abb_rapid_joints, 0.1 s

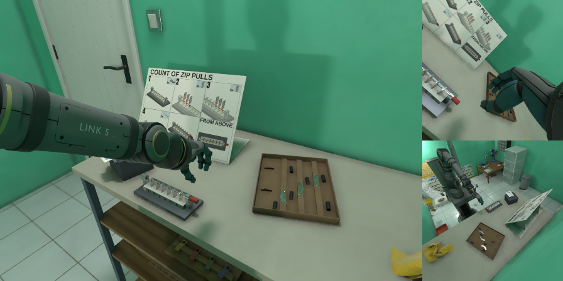R joints -142 15 -128 135 4 4 12, 458 109 155, 24 4 -97, 97 5 24, 28, tips 12 19 104, 18 60 105, 3 60 106. Torso joints 505. Base. Camera 85 -219 507, 70 53 -48, 58 -81 -5
MoveAbsJ [-142.4,14.5,-127.8,135.3,4.4,3.7,12.2], vmax, fine, tool0;
g_MoveTo 28.1;
Set_thumb [12.5,19.1,104.4];
Set_index [18.0,59.6,104.9];
Set_middle [3.4,60.0,105.6];
Set_torso [505.2];
Set_base [0.0,0.0,0.0];

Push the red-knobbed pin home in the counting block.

MoveAbsJ [-128.1,12.9,-113.0,136.9,3.9,-1.7,13.6], vmax, fine, tool0;
g_MoveTo 20.4;
Set_thumb [12.5,24.1,104.4];
Set_index [18.0,55.6,104.9];
Set_middle [3.4,54.0,104.6];
Set_base [-0.1,0.0,0.0];
